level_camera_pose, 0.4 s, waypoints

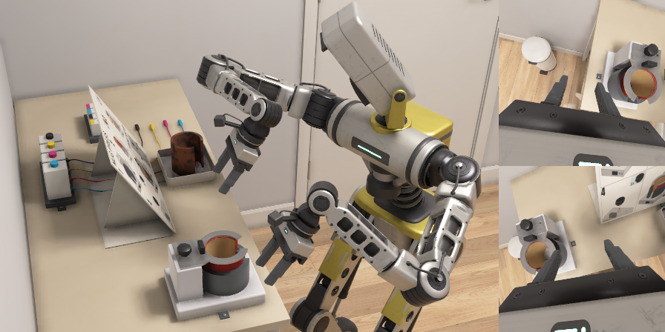R -63 1126 1565, -52 84 -11, -20 1 98, 80. L 44 1149 1256, -55 82 -17, -29 0 96, 52. Base. Camera 1355, 0 57 82, 100 -1 0
R484782641448584489480501598080 L511787564445582483471500596052 B500500500

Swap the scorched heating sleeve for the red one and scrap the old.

R485781642447584488478500598080 L511787564445582483471499596052
